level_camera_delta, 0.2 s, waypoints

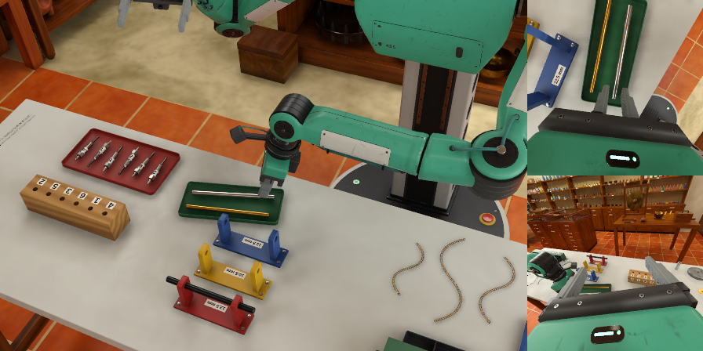R -272 750 1132, -11 21 -97, -99 -10 9, 110. L -66 1042 944, -31 95 4, 13 0 99, 23. Camera 1089, -5 73 68, 100 7 0

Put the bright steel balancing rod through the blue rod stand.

R500500500500500500500 L497512500498500485500
